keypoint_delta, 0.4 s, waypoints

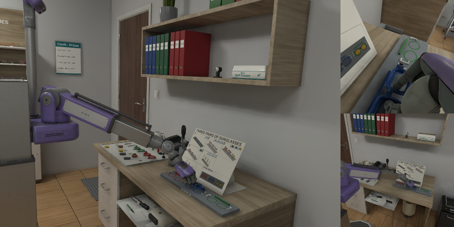R 145 572 1314, 35 91 23, 54 0 -84, 5, tips 16 29 122, 15 66 123, 7 33 78, -8 30 71, -17 31 63. Base. Camera 618, 1 15 99, 100 -4 0

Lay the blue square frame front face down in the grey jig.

R502500488502500495496500504t501506499i501495499m500500499r500500499l501500501 B500500500
